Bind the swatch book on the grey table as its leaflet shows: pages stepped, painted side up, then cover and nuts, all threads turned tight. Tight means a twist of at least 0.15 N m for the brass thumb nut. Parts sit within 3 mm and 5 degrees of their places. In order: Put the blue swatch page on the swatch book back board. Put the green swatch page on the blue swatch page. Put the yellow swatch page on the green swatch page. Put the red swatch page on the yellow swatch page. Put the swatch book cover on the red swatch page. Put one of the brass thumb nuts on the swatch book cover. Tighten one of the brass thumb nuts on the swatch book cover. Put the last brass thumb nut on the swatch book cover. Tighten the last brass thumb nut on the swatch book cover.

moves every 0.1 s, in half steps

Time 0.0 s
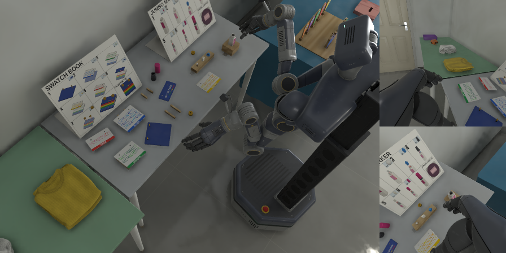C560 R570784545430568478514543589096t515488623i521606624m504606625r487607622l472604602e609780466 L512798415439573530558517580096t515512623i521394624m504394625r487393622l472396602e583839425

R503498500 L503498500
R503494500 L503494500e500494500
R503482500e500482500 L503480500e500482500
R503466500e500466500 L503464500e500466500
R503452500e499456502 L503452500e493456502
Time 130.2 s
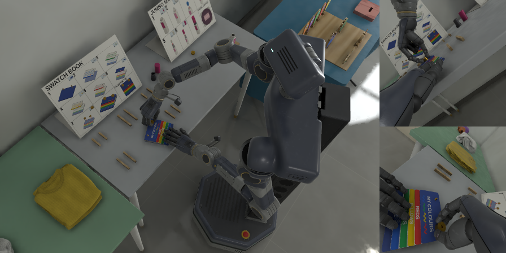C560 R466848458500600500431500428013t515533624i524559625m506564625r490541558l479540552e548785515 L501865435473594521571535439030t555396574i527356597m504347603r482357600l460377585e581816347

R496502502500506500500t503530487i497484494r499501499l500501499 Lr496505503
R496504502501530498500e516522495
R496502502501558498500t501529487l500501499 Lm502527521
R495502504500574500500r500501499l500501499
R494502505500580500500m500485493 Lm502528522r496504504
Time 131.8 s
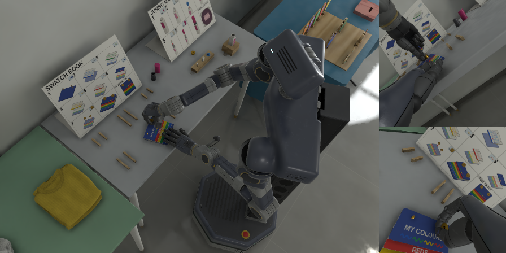C560 R465848457499600500410499544003t517539623i523548622m508566625r490543556l478542551e550804496 L501866435474594521571534439031t555396574i527356597m505345601r481354597l460377585e581816347

hold
Lm498530523r498506506
R500500500500500500500 Li500501500r498506507
Lr498506506
Rt501523490i498495498m498479491 Lr499505505
Rt501522490i498496498 Lr499506506
Rt501521490i499497498 Lr499505505
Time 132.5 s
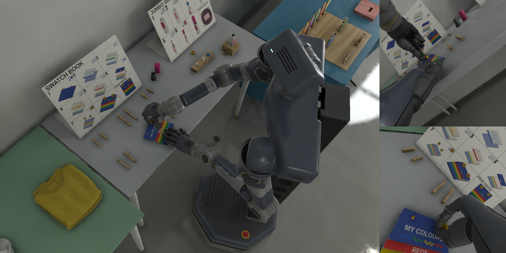C560 R465848457499600500410499544003t517539623i522548622m509566625r490543556l478542551e550804496 L501865435473594521571534439030t555396574i526357596m505346602r481356598l460377585e581816347

Rt501522490i499495498 Lm498529522
Rt501521490i500496498 Li500500501r500505504
Rt501522490i499496498 Lr500505504
Rt500516493i499498499m497484494 Lm497528522r500505504
Rt500504498i500501500m499494498 Lr500504503
Rt499497500i501503501m500501500 Lr500503502
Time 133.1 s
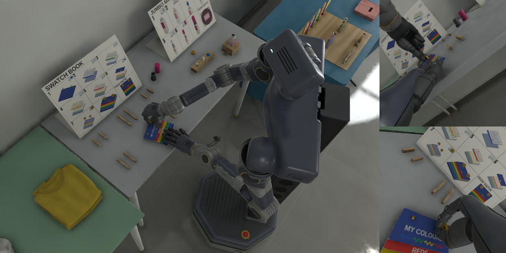C560 R465848457499600500410499544005t516538623i522549622m508566626r490543556l478542551e550804496 L501865435473594521571534439030t555396574i526357597m505346601r482356598l460377585e581816347

Rt500496500i501504501m501502500 Lr500502501
Rt500496500i501505501m501503500 Lm497528522r500501500
Rt500496500i501505500m501503499 Lr500501499
Rt499488501i501517502m499509499r500498504l500498504 Li501500500r500500498
Ri501521502m498506500r500499503l500499503 Lm496528523r500500497
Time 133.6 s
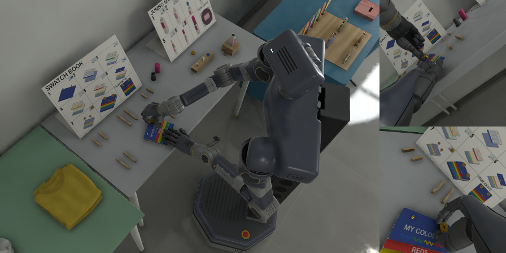C560 R465848457499600500410499544025t516528624i524562624m509574625r490542558l478541552e550804496 L501866435474594521572534439031t555396574i527356596m505345600r482354595l460377585e581816347

Ri500515502m497501500r500498507l501498506 Lm496529523r500501499
Rt499495500i500505501m498496500r500499504l501499503 Lr500499497
Rt500497501i499499501r500500504l500500502 Lr500502502
R499494504500502500500t500499500r500500502l500500502 Lr501502503
R500486507500502497500r500500502 Lm496531525r501501504
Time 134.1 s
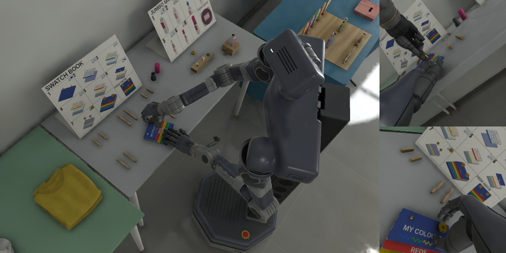C560 R465847458499600500411499545034t515522624i524571626m507571625r490541564l478539557e550804496 L501866434474594521572533439031t555396574i527356596m505344599r482354594l460377585e581816347

R501476506500502497500t500501500r500500502 Li500502502r501501504
R500468500r500500502l501500502
R498458499r500499501 Lm495531525
R498456499r500499501 Li500502502r500503504
R500472500
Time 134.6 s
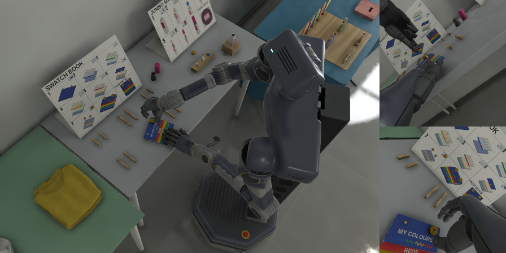C560 R465837458500600500411500545033t515523624i523571626m507571625r490540566l479539560e548802497 L501866434474594521572534439031t555396574i527356596m505345599r482353595l460377585e581816347

Li500502503
Li500503503r500504505
Li501502503
R500500503t500501500i500499500
R509494522500502500500t500505499i500497499m500498499r500500499l500500499e512498514 Lr501504504
R518488546500504500500t500501500i500499500m500501500r500500499l500499500e529502524 Li501501501r501505505
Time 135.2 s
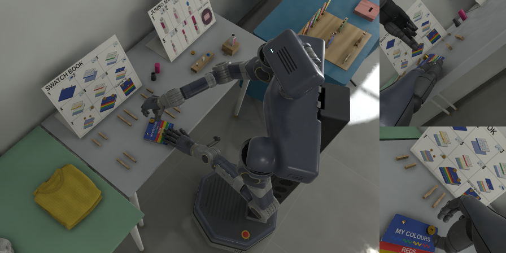C560 R466836460500600500411500546031t515524624i523569625m507571625r490540566l479539559e548801498 L501866434474594521571534439031t555396574i527356597m505345600r482354596l460377585e581816347

R529482569500506500500m500499500r500501500e546506529 Lr501504504
R536482583500508500500r500500501e556508531
R538486590500508500500i500501500e565508530 Li500502502r501504505
R540490591500508500500l500501500e567508524 Lr501505505
R539494593501508498500e567506520
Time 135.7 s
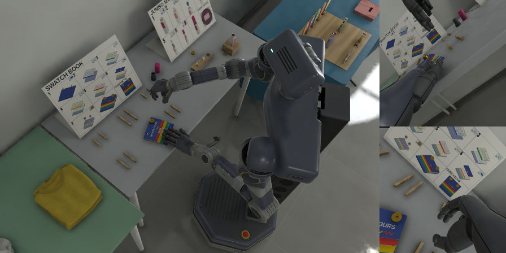C560 R476832482499600500414500552031t515524624i523570625m507570625r490540566l479539560e565803506 L501866435474594521571534439031t555396574i527357597m504345600r482354596l460377585e581816347

R537496592501508498500e565504516 Li500502502r501505505
R538498590500508500500e562502513 Lr501505506
R540498591500510500500e562500511
R539498593501510498500e557498507 Lr501506506
R537500592501508498500e552496506
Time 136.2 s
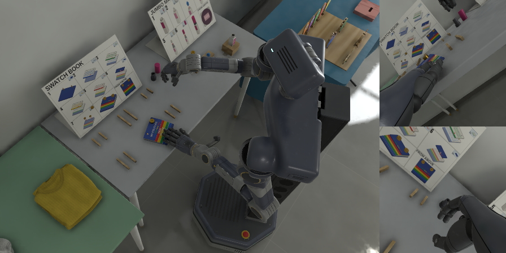C560 R487831508500600500419500559031t515524624i524570625m507570625r490540566l478539560e582804509 L501866435474594521571534439030t555396574i527357597m504345600r482355597l460377585e581816347

R537500592500508500500e550496507
R539500593500508500500e545494506 Lr501506507
R539500593501508498500e541490505 Lr501505506
R537502592501508498500e537488507
R538502590502508501500e532488506 Lr501506507
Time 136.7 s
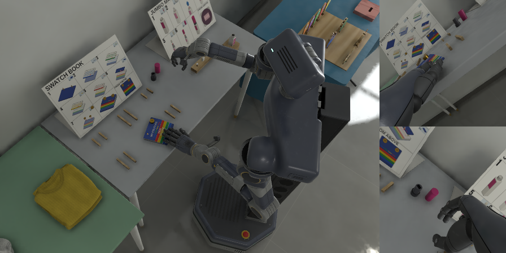C560 R498831533500600500423500564031t515524624i524570625m507570625r490540566l478539560e594801510 L501866435474594521571534439030t555396574i527357597m504345601r482355597l460377585e581816347

R538504590502510501500e528488509 Li500501501
R537506592500510500500
R537510592500508500500
R536514589500508500500
R536518583501508498500e512484511
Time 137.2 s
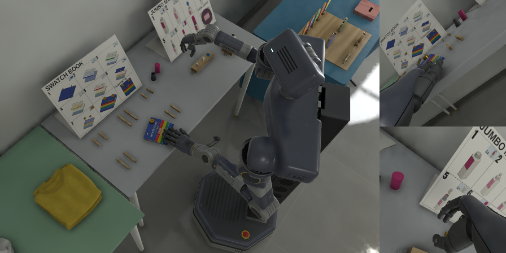C560 R509834558500600500429500570031t515524624i524570625m507570625r490540566l478539560e600798512 L501866435474594521571534439030t555396574i527357597m504345601r482355597l460377585e581816347

R532522575501508498500e509486512 Lr502506507
R525526563502506501500e505492506
R519524549502504501500 Lm496530523r502506506
R514518535500504500500 Lr502507507
R505510516 Li500501502
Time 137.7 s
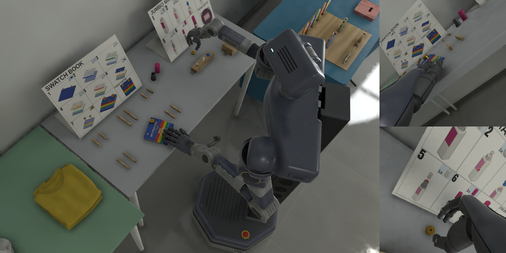C560 R517840574500600500433500574031t515524624i524570625m507570625r490540566l478539560e601796514 L501865435474594521571534439030t555396574i527357597m504346601r482355597l460377585e581816347

hold
hold
hold
R498500499 Li500502502
R498504499
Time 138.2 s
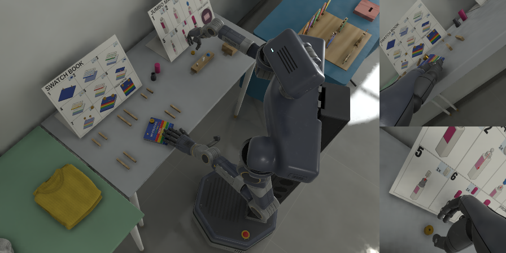C560 R517840575500600500433500574031t515524624i524570625m507570625r490540566l478539560e600796514 L501865435473594521571534439030t555396574i527357598m504346601r482355598l460377585e581816347

R498518496
R498534493501500498500 Li501500500
R496536495 Li501500499r502506506
R498532499
R498526499
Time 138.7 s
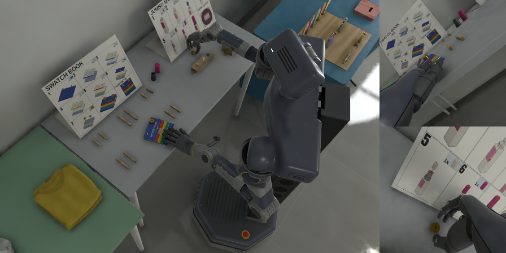C560 R517848575500600500433500574031t515524624i524570625m507570625r490540566l478539560e599798512 L501865435473594521571534439030t555396574i527357597m504346601r482355597l460377585e581816347

R500522497
R498516499 Li499499500
R498512499
hold
hold
Rt500504500i500496500m500497500
